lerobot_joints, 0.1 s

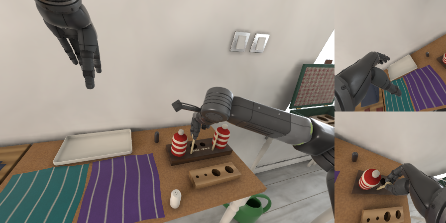R joints 111 60 -85 115 62 -92 77, 534 -293 134, 1 0 -100, 91 -43 1, 1, tips 15 39 125, 24 56 126, 7 55 126, -10 43 56, -22 42 51. L joints 137 15 -78 75 -95 101 -120, 536 24 384, 0 0 -100, -100 0 0, 96, tips 15 12 123, 21 -106 124, 4 -106 125, -13 -107 122, -28 -104 102. Torso joints 158. Base. Head -19 19. Camera 188 -32 479, 80 -31 -51, -32 -94 7
{"right_j1.pos": 110.6, "right_j2.pos": 59.9, "right_j3.pos": -85.0, "right_j4.pos": 115.0, "right_j5.pos": 62.5, "right_j6.pos": -92.1, "right_j7.pos": 77.4, "right_grip.pos": 1, "right_thumb_x.pos": 15.3, "right_thumb_y.pos": 38.9, "right_thumb_z.pos": 124.6, "right_index_x.pos": 24.4, "right_index_y.pos": 56.0, "right_index_z.pos": 125.8, "right_middle_x.pos": 6.8, "right_middle_y.pos": 54.5, "right_middle_z.pos": 125.7, "right_ring_x.pos": -9.9, "right_ring_y.pos": 43.0, "right_ring_z.pos": 55.8, "right_little_x.pos": -21.7, "right_little_y.pos": 41.7, "right_little_z.pos": 50.7, "left_j1.pos": 137.1, "left_j2.pos": 14.8, "left_j3.pos": -78.2, "left_j4.pos": 75.1, "left_j5.pos": -94.6, "left_j6.pos": 100.6, "left_j7.pos": -120.3, "left_grip.pos": 100, "left_thumb_x.pos": 15.1, "left_thumb_y.pos": 12.0, "left_thumb_z.pos": 123.1, "left_index_x.pos": 21.1, "left_index_y.pos": -105.7, "left_index_z.pos": 124.2, "left_middle_x.pos": 4.0, "left_middle_y.pos": -106.2, "left_middle_z.pos": 125.3, "left_ring_x.pos": -12.5, "left_ring_y.pos": -106.9, "left_ring_z.pos": 121.5, "left_little_x.pos": -28.1, "left_little_y.pos": -104.4, "left_little_z.pos": 102.2, "t1.pos": 157.9, "forward.pos": 0.0, "left.pos": 0.0, "turn_left.pos": 0.0, "pan.pos": -19.3, "tilt.pos": 19.5}

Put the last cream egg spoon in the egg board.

{"right_j1.pos": 110.5, "right_j2.pos": 59.7, "right_j3.pos": -85.0, "right_j4.pos": 114.6, "right_j5.pos": 62.4, "right_j6.pos": -92.0, "right_j7.pos": 77.3, "right_grip.pos": 0, "right_thumb_x.pos": 17.2, "right_thumb_y.pos": 51.9, "right_thumb_z.pos": 120.6, "right_index_x.pos": 23.0, "right_index_y.pos": 51.2, "right_index_z.pos": 123.5, "right_middle_x.pos": 6.1, "right_middle_y.pos": 47.8, "right_middle_z.pos": 122.7, "right_ring_x.pos": -10.0, "right_ring_y.pos": 43.2, "right_ring_z.pos": 55.6, "right_little_x.pos": -21.4, "right_little_y.pos": 41.7, "right_little_z.pos": 50.7, "left_j1.pos": 137.1, "left_j2.pos": 14.8, "left_j3.pos": -78.2, "left_j4.pos": 75.1, "left_j5.pos": -94.6, "left_j6.pos": 100.6, "left_j7.pos": -120.3, "left_grip.pos": 100, "left_thumb_x.pos": 15.1, "left_thumb_y.pos": 12.0, "left_thumb_z.pos": 123.1, "left_index_x.pos": 21.1, "left_index_y.pos": -105.7, "left_index_z.pos": 124.2, "left_middle_x.pos": 4.0, "left_middle_y.pos": -106.2, "left_middle_z.pos": 125.3, "left_ring_x.pos": -12.5, "left_ring_y.pos": -106.9, "left_ring_z.pos": 121.5, "left_little_x.pos": -28.1, "left_little_y.pos": -104.4, "left_little_z.pos": 102.2, "t1.pos": 157.9, "forward.pos": 0.1, "left.pos": -0.1, "turn_left.pos": 0.0, "pan.pos": -19.3, "tilt.pos": 19.5}
